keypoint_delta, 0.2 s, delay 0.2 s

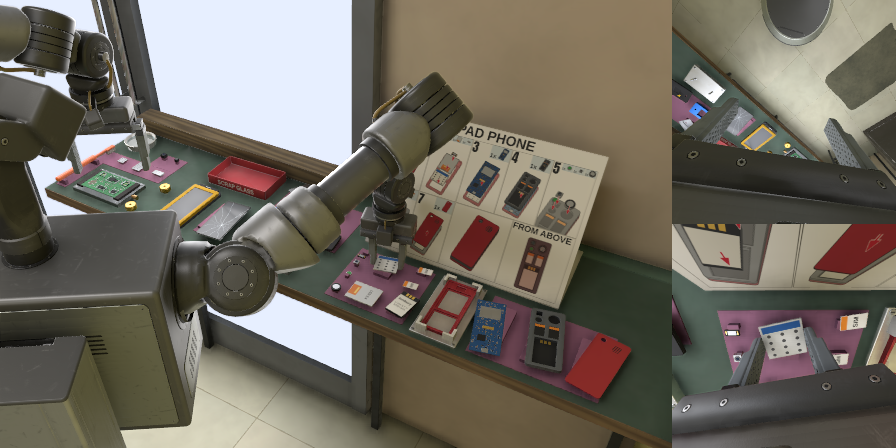R 98 917 1052, 0 100 0, 95 0 -30, 50. L -410 610 970, 0 100 0, -100 0 -6, 110. Base. Camera 941, -1 61 79, 100 1 0

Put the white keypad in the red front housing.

R501480496505500500497500502 L500500500 B500500500
